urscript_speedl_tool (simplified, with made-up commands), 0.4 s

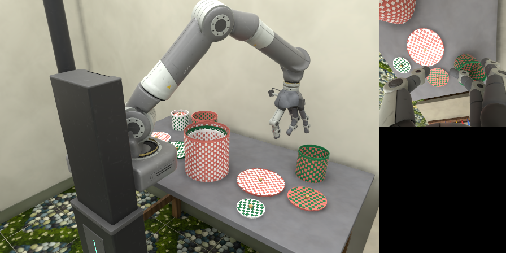R 368 500 1057, -4 100 -2, 86 4 51, 46, tips 0 -42 176, 30 97 175, 0 26 178, -30 97 175. Base. Camera 718, -1 41 91, 100 3 0

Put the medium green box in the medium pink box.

speedl(in_tool([-0.115, 0.121, 0.062, 0.02, 0.00, 0.18]), a=5)
rq_move(179)
set_thumb([0.000, 0.000, 0.000])
set_index([0.000, 0.000, 0.000])
set_middle([0.000, 0.000, 0.000])
set_ring([0.000, 0.000, 0.000])
set_base([0.000, 0.000, 0.000])
